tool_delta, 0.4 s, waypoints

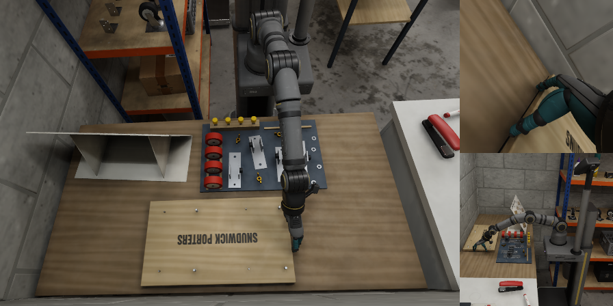R 147 870 143, -9 100 0, 12 1 -99, 81, tips 20 -10 103, 18 89 104, 8 90 105. Base. Camera 890, -5 90 44, 100 5 0

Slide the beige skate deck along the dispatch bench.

R425492509500499501500t485500499i500500500m494499501 B500500500
